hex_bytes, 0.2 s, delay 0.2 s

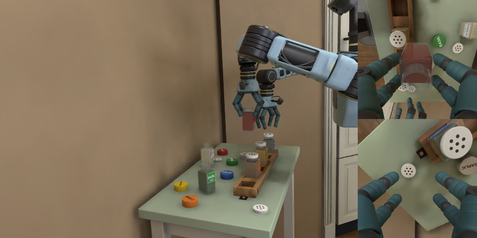R 387 288 1377, -1 100 -1, -87 -2 -49, 49, tips 19 -33 132, 19 32 131, -19 32 131, -19 -32 131. L 264 196 1199, -1 100 -1, -89 -1 47, 40, tips 18 27 130, 19 -29 131, -19 -29 131, -19 28 131. Base. Camera 420, -1 17 99, 100 7 0

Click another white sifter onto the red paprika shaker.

7F47F996580280A9048FE8008008008008008008008008008008008007887969F27EF7FD7E2C5C800800800800800800800800800800800800800800800
